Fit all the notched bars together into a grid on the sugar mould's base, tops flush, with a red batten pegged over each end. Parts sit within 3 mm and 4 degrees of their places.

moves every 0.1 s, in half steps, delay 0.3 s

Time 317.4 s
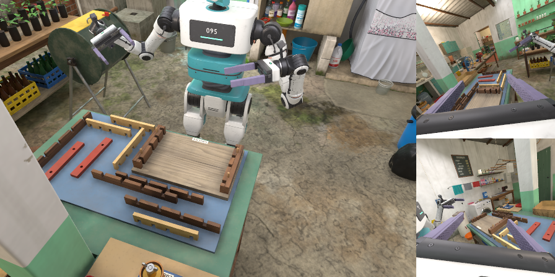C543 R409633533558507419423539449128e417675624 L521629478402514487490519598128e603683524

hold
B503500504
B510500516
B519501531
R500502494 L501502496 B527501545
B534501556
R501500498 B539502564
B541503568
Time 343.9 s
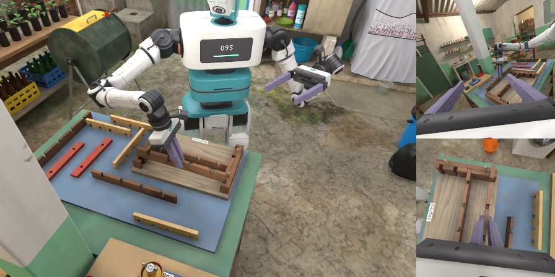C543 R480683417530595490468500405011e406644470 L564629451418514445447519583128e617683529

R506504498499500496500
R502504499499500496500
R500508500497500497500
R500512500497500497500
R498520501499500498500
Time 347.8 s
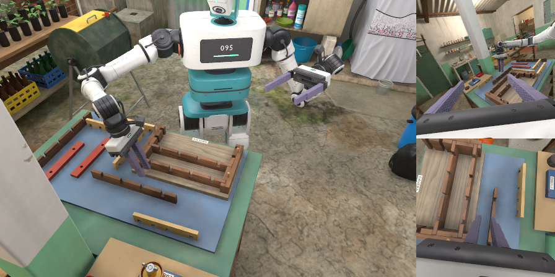C543 R446683408530595490467500406026e394637481 L564629451418514445447519583128e617683529

R500522500
hold
hold
hold
R500510500
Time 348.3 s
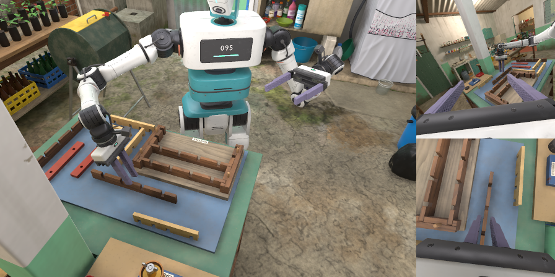C543 R438690406530595490467500406026e393637482 L564629451418514445447519583128e617683529

R500520500
R502532499
R502538499
R500536500
R500528500
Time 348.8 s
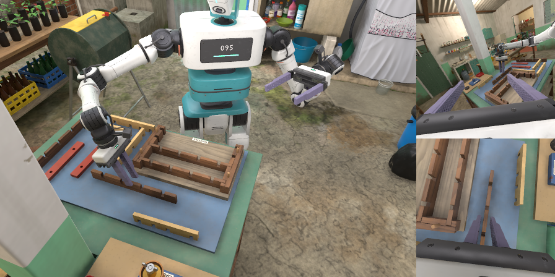C543 R438692406529595490467500406026e393638483 L564629451418514445447519583128e617683529

R500516500
hold
hold
R500500500501500502474
hold
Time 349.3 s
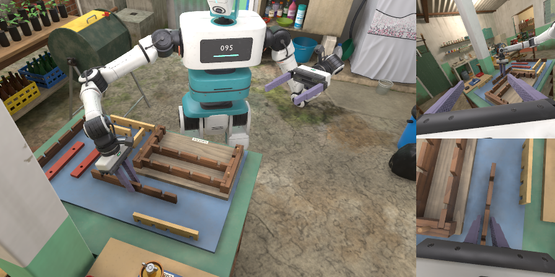C543 R438700406529595490467500406026e394640483 L564629451418514445447519583128e617683529

hold
hold
hold
hold
hold
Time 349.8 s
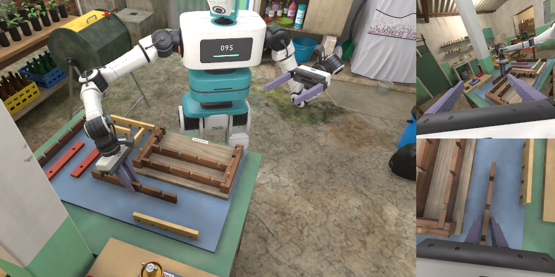C543 R438700406528595490467500406014e394640483 L564629451418514445447519583128e617683529

hold
R502480501
R508458506
R526442520
R545434536
R561438550
R574446559501500502500
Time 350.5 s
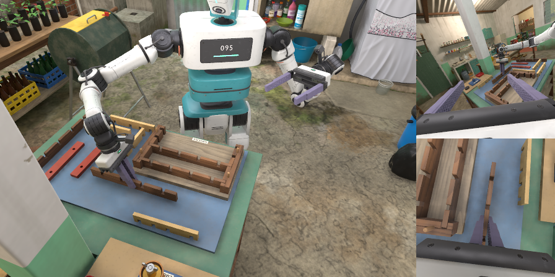C543 R439696406528595490467500406011e393639483 L564629451418514445447519583128e617683529

R578454562
R581460563
R581462565504498499500
R581462565504498501500
R581464565502500501500
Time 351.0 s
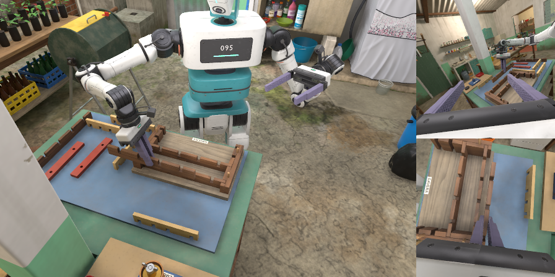C543 R454681418527596489466498406011e392636483 L564629451418514445447519583128e617683529

R581470565501500502500
R578484562
R571502556e539506461
R552530540502500499500e522504480
R531550525e506512498
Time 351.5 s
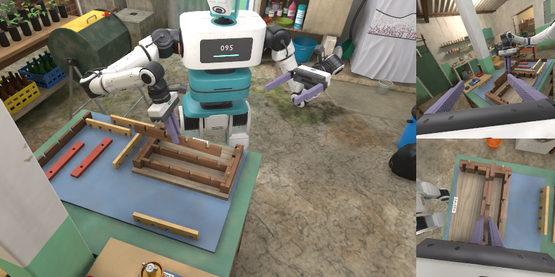C543 R478670438525596490467499406011e400638473 L564629451418514445447519583128e617683529

R513550511
R503538503
R500520500
hold
hold
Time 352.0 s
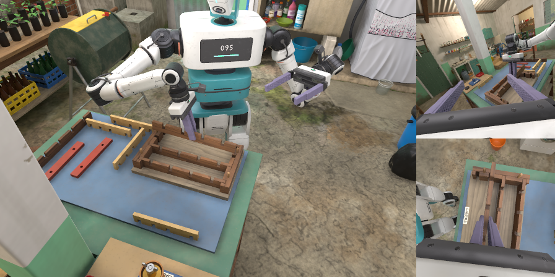C543 R491678448524597491467499406011e406641469 L564629451418514445447519583128e617683529

R500508500502498499500
R500516500
R500520500
R500518500
R502514499
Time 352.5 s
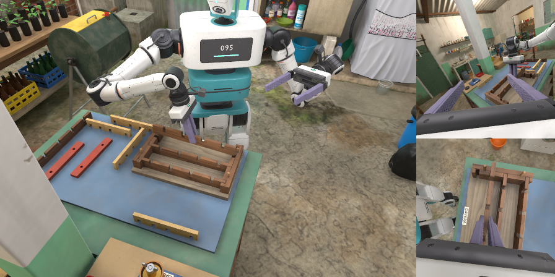C543 R491682448525596492467500405011e405642470 L564629451418514445447519583128e617683529

R506508498
R506506498499500496500
R502506499498500494500
R500506500
R500510500497500497500
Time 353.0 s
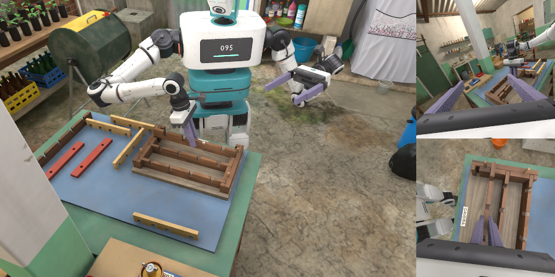C543 R491686448525596492468501405011e405644471 L564629451418514445447519583128e617683529

R500520500
R498528501
R498528501
R498524501
R500518500
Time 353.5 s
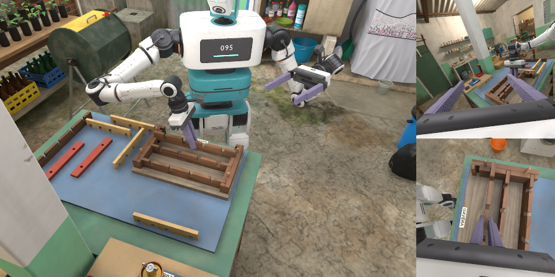C543 R491690448529595490467500405011e402645474 L564629451418514445447519583128e617683529

R500512500
hold
hold
R500500500
hold
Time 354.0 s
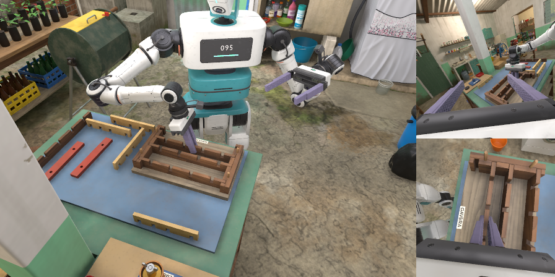C543 R491695448528595490467500405011e402646476 L564629451418514445447519583128e617683529

hold
hold
R500500500500500500510
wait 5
R500478500
R500452500
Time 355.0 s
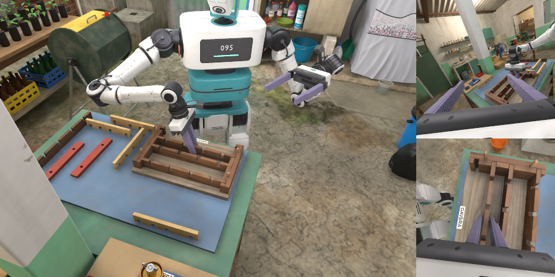C543 R491695448528595490467500405021e402646476 L564629451418514445447519583128e617683529

R500432500
R500422500
R500430500
R500450500
R500474500
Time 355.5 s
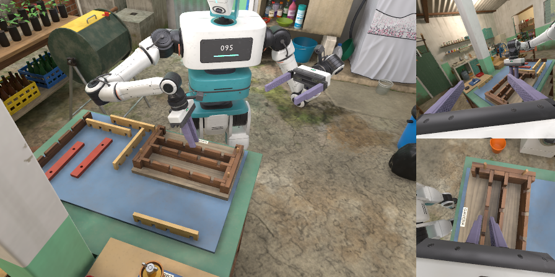C543 R491684448528595490467500405021e402643473 L564629451418514445447519583128e617683529

hold
R502500499
hold
hold
hold
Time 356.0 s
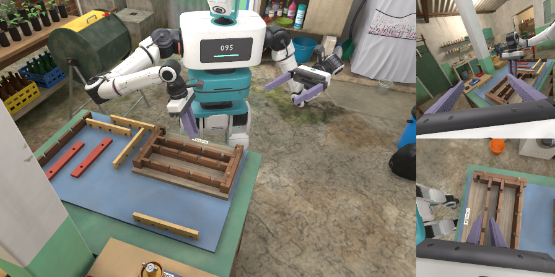C543 R491674448528595490467500405021e404639469 L564629451418514445447519583128e617683529

R476502502500502500500
R447504504500506500505
R426506501500520500500
R414508496500534500500
R419506490502546501500
R428506486502552501500
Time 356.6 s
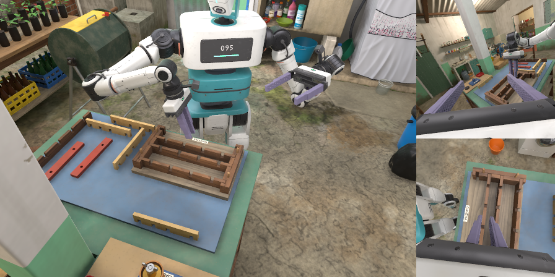C543 R486675448528595490465500406021e399638474 L564629451418514445447519583128e617683529

R430506485501554502500
R425508491501556502500
R416506495501556502500
R409506499501556502500
R398506506502554501500
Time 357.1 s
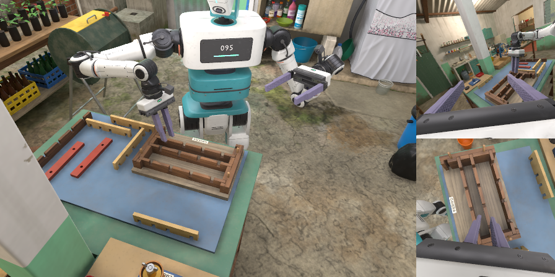C543 R464677445521596480429501430026e385626494 L564629451418514445447519583128e617683529

R389508511502552501500e498412594
R386508516501550502500e509424589
R385506520500544500500
R384506524502538499500
R387504526502536501500
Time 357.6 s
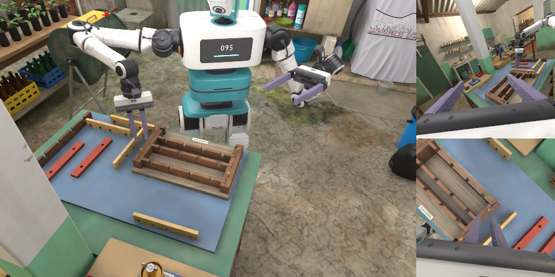C543 R437679446507596474403500475026e381604517 L564629451418514445447519583128e617683529

R389504527501532502500
R388506530501526502500
R389506533501522502500e518488543
R391506533501520502500
R391506533500516500500
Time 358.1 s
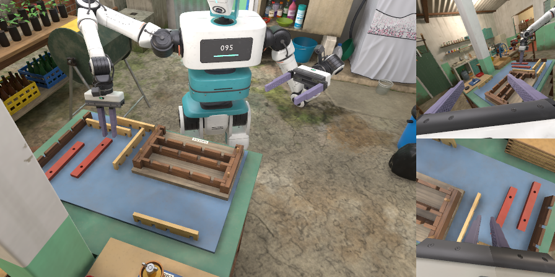C543 R406680452497596474401501513026e387589538 L564629451418514445447519583128e617683529

R391506533502512499500
R393508532502508501500
R398512527501506502500
R414516521e490524501
R437522512e488526495
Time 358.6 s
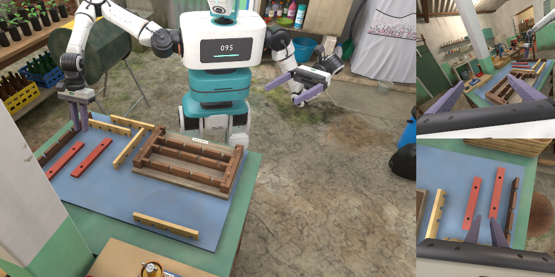C543 R375682462493597475404501529026e390588547 L564629451418514445447519583128e617683529

R465528507
R488530501
R499518498
hold
hold
